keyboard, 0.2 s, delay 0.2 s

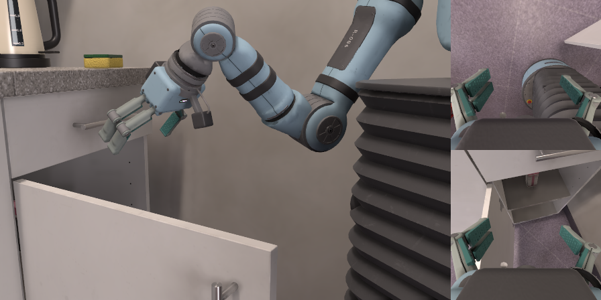R -150 128 702, -57 72 38, 56 0 83, 120. L 200 281 201, 0 100 0, -44 0 90, 120. Camera 884, 0 21 98, 100 0 0

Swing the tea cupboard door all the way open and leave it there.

esc
